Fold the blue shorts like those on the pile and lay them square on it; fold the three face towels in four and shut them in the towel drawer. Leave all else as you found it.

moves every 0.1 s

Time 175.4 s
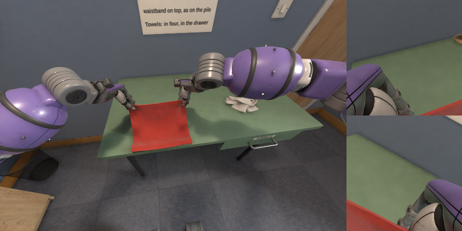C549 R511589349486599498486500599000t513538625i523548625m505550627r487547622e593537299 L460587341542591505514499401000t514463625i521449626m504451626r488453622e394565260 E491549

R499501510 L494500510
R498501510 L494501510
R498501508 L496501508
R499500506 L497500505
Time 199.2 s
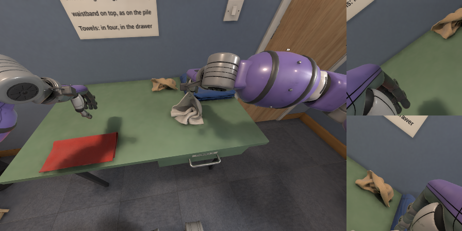C549 R519577351497597524486476596000t515540625i521552626m504548626r487547621e597542296 L424583329500600500514500401032t515477624i521430625m504429625r488429622e385558247 E491549

R495481497498500500500
R494481497
R494481497498500500500
R495483497e494488505
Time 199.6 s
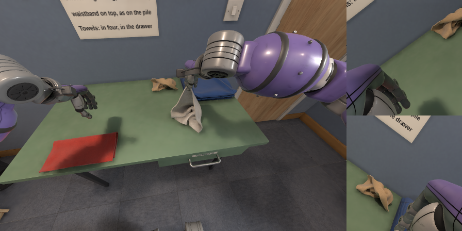C549 R516569350497598522486478597000t515540625i521552626m504548626r487547621e595539298 L424583329500600500514500401032t515477624i521430625m504429625r488429622e385558247 E491549

R496486498499500499500
R497492498
R498497499
R500499500
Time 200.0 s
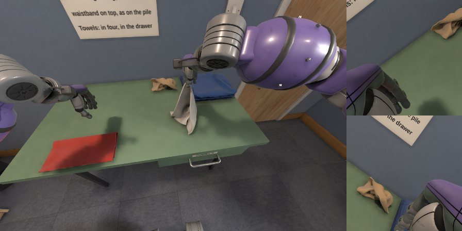C549 R515565349498598521486479597000t515540625i521552626m504548626r487547621e593535299 L424582329500600500514500401032t515477624i521430625m504429625r488429622e385558248 E491549

hold
hold
hold
R499496500 L501499500500500497500t500502500i500498500m500499500r500498500
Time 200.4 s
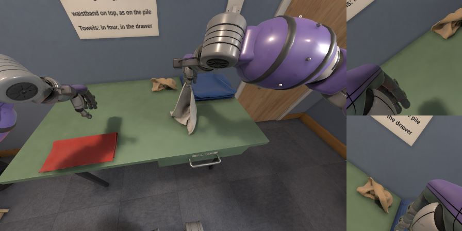C549 R515565349498598521486479597000t515540625i521552626m504548626r487547621e593535299 L424582329500600500514500401032t515477624i521430625m504429625r488429622e385558248 E491549

R497491499 L502497500501500493500m500498500
R495485497499500500500 L503495500502500489500
R494481496 L505494500502500486500m500499500
R493480496499500500500 L505494500502500485500
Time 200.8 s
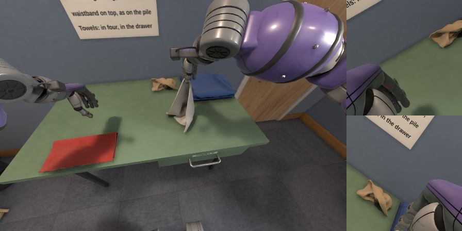C549 R513559348497598520486480597000t515540625i521552626m504548626r487547621e591533301 L426580329515599502514500401036t515478624i521428626m504427625r488427622e383558244 E491549

R493479497 L505493500502500484500
R493480497499500500500 L506494499503500484500
R493480496 L506494500503500484500
R493479496499500500500e490486504 L506494500502500484500
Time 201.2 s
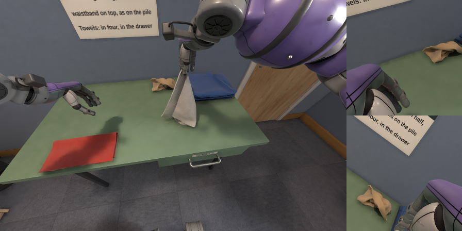C549 R510550346497598519486481597000t515540625i521552626m504548626r487547621e588528303 L430577329538592505514500401036t515478624i521428626m504427625r488427622e382558239 E491549

R493480496e492485503 L506494500502500485500
R493479497499500500500 L507494500502500485500
R494481497 L507495499502500485500
R494479497 L507494500503499484500
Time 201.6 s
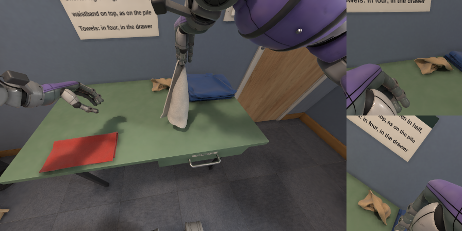C549 R507542345497598517486482597000t515540625i521552626m504548626r487547621e584523304 L434575329558581508514500401036t515478624i521428626m504427625r488427622e381559235 E491549

R493479496499500499500 L508494500503499484500
R493480496 L508494500502500484500
R493480496499500500500 L508495500502500484500
R493480497 L509495500503500484500
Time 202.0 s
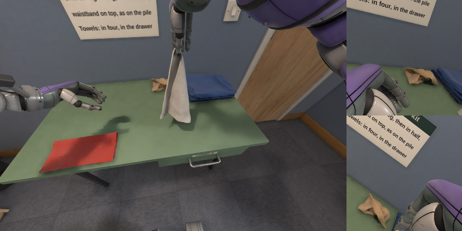C549 R504533343498599516486484598000t515540625i521552626m504548626r487547621e579518306 L438572329576564511514500401036t515478624i521428626m504427625r488427622e382562231 E491549

R493480497499500500500 L509495500503500485500
R493480497e490483499 L509495500502500485500
R493480496e492479497 L510495500502500485500e505512496
R493480496499500500500e493478495 L510495500502500484500e507514496
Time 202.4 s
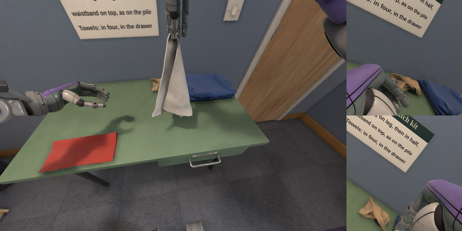C549 R501524342498599515486485598000t515540625i521552626m504548626r487547621e575511305 L443568329588545513514500401036t515478624i521428626m504427625r488427622e384568229 E491549

R493481497e492481496 L510495500502500485500e509517497
R495484498 L509496500502500487500e509516498
R496488498 L506497500502500491500
R498494499 L503498500501500495500
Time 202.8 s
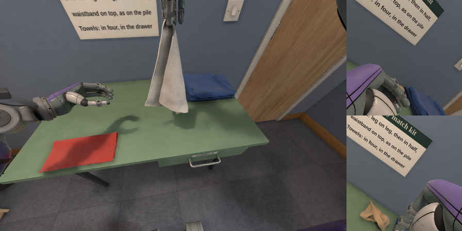C549 R499517341498599514486486598000t515540625i521552626m504548626r487547621e572505304 L446566330595527514514500401036t515478624i521428626m504427625r488427622e388574228 E491549

hold
hold
hold
hold
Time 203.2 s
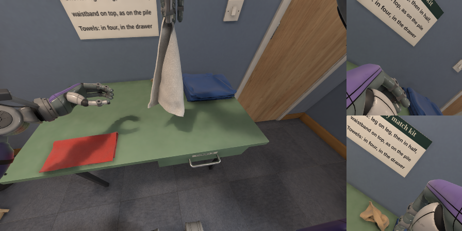C549 R499517341498599514486486598000t515540625i521552626m504548626r487547621e572504304 L447566329596526514514500401036t515478624i521428626m504427625r488427622e388575228 E491549

hold
hold
hold
hold
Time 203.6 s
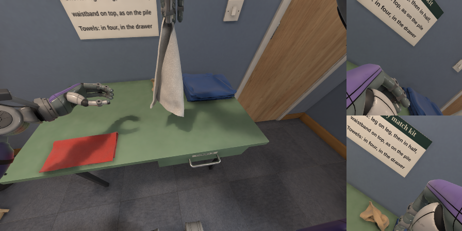C549 R499517341498599514486486598000t515540625i521552626m504548626r487547621e572505304 L447566329596526514514500401036t515478624i521428626m504427625r488427622e388575228 E491549

hold
hold
hold
hold
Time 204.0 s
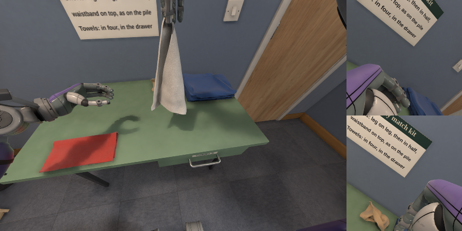C549 R499517341498599514486486598000t515540625i521552626m504548626r487547621e572505304 L447566329596526514514500401036t515478624i521428626m504427625r488427622e388575228 E491549

hold
hold
hold
hold
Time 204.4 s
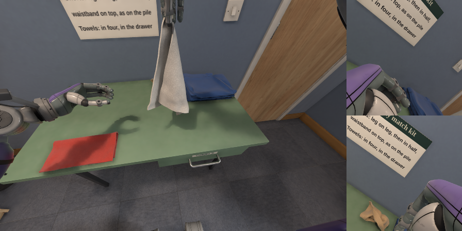C549 R499517341498599514486486598000t515540625i521552626m504548626r487547621e572505304 L447566329596526514514500401036t515478624i521428626m504427625r488427622e388575228 E491549

hold
hold
hold
hold
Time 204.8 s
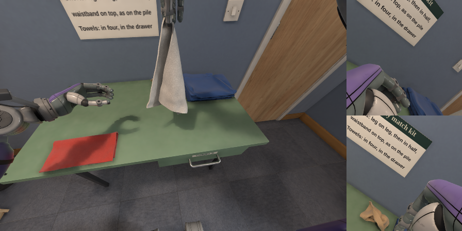C549 R499517341498599514486486598000t515540625i521552626m504548626r487547621e572505304 L447566329596526514514500401036t515478624i521428626m504427625r488427622e388575228 E491549

hold
hold
hold
hold
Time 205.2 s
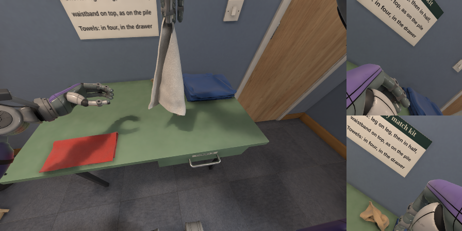C549 R499517341498599514486486598000t515540625i521552626m504548626r487547621e572505304 L447566329596526514514500401036t515478624i521428626m504427625r488427622e388575228 E491549

hold
hold
hold
hold
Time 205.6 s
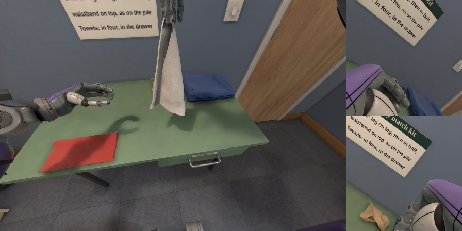C549 R499517341498599514486486598000t515540625i521552626m504548626r487547621e572505304 L447566329596526514514500401036t515478624i521428626m504427625r488427622e388575228 E491549

hold
hold
hold
hold
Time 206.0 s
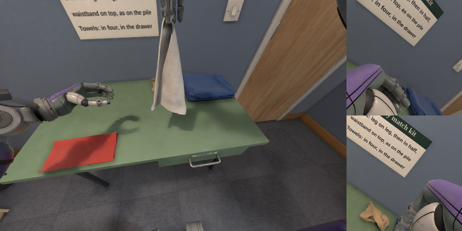C549 R499517341498599514486486598000t515540625i521552626m504548626r487547621e572505304 L447566329596526514514500401036t515478624i521428626m504427625r488427622e388575228 E491549

hold
hold
hold
hold
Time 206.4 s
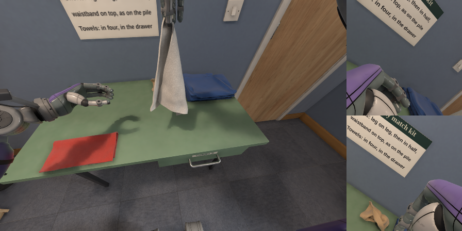C549 R499517341498599514486486598000t515540625i521552626m504548626r487547621e572505304 L447566329596526514514500401036t515478624i521428626m504427625r488427622e388575228 E491549

hold
hold
hold
hold
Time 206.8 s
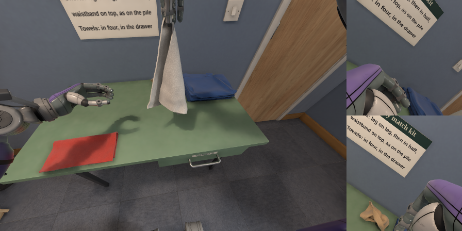C549 R499517341498599514486486598000t515540625i521552626m504548626r487547621e572505304 L447566329596526514514500401036t515478624i521428626m504427625r488427622e388575228 E491549

hold
hold
hold
hold
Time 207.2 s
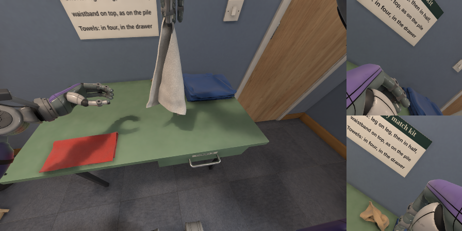C549 R499517341498599514486486598000t515540625i521552626m504548626r487547621e572505304 L447566329596526514514500401036t515478624i521428626m504427625r488427622e388575228 E491549

hold
hold
hold
hold
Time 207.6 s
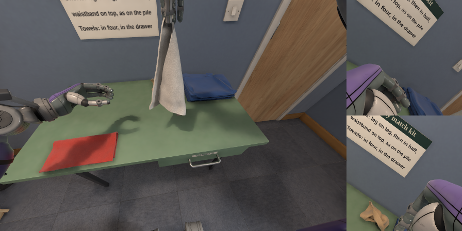C549 R499517341498599514486486598000t515540625i521552626m504548626r487547621e572505304 L447566329596526514514500401036t515478624i521428626m504427625r488427622e388575228 E491549

R500500500499502500500 L501501501
R500500500499504500500e498492497 L502502502500500499500
R499500500500506500500e497489496 L503502504
R500499499501508500500 L504502505500499499500
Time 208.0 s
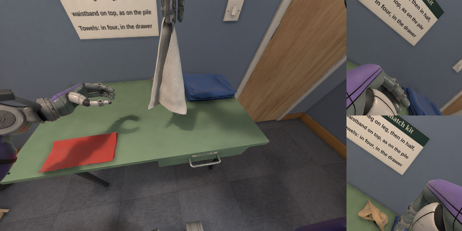C549 R499516341498599514491486599000t515540625i521552626m504548626r487547621e571502303 L448566330596525514514500401036t515478624i521428626m504427625r488427622e389575229 E491549

R500500500500509500500 L505503506501499498500
R500500500500509500500e493492498 L505503506501499498500
R500500500500509499500 L504503506500499498500
R499499500500509499500e492490497 L504502505500499499500
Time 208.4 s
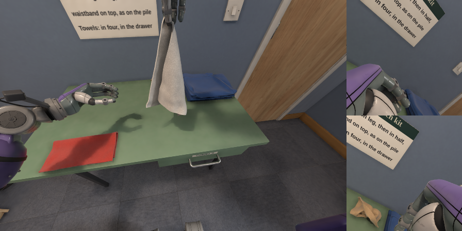C549 R499516340501599514505486599000t515540625i521552626m504548626r487547621e568499303 L450567333596522515515500401036t515478624i521428626m504427625r488427622e390578231 E491549

R499500500500509500500e493489496 L505503505500499499500
R500500500500509500500 L505503505500499498500
R500500500500509500500 L505503505501499498500
R500500500500509500500e492493498 L504503506501499499500
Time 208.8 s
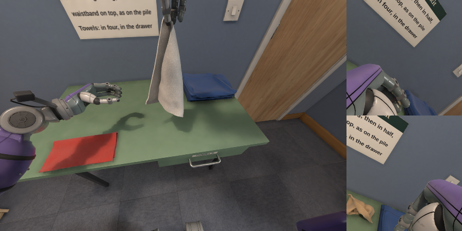C549 R499516340503599514518486597000t515540625i521552626m504548626r487547621e564495302 L452568335597520516517500401036t515478624i521428626m504427625r488427622e392580233 E491549

R500500500500509500500 L505503506500499499500
R500499500500509500500e492491496 L505503505500499498500
R499500500500509500500 L505503505500499498500
R499500500500509500500e491490495 L505503505500499498500
